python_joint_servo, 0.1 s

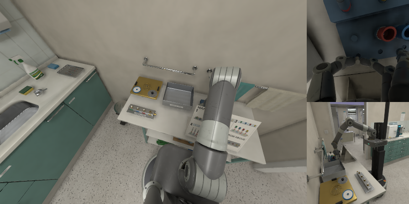R joints -3 58 -22 92 22 43 56, 636 -127 33, 0 0 -100, -22 -98 0, 10, tips 0 -18 157, 30 112 167, 0 15 160, -30 106 171. Torso joints 846. Base. Camera 8 180 904, 54 19 -82, 33 -95 0
arm.servo_j([-0.061, 1.014, -0.384, 1.599, 0.376, 0.742, 0.980])
arm.gripper.move(0.010)
arm.move_thumb(0.000, -0.018, 0.157)
arm.move_index(0.030, 0.112, 0.167)
arm.move_middle(0.000, 0.015, 0.160)
arm.move_ring(-0.030, 0.106, 0.171)
torso.move(0.846)
base.move(0.000, 0.000, 0.000)

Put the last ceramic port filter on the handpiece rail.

arm.servo_j([-0.109, 0.952, -0.409, 1.613, 0.323, 0.810, 0.982])
arm.gripper.move(0.000)
arm.move_thumb(0.000, -0.017, 0.157)
arm.move_index(0.030, 0.106, 0.171)
arm.move_middle(0.000, 0.013, 0.159)
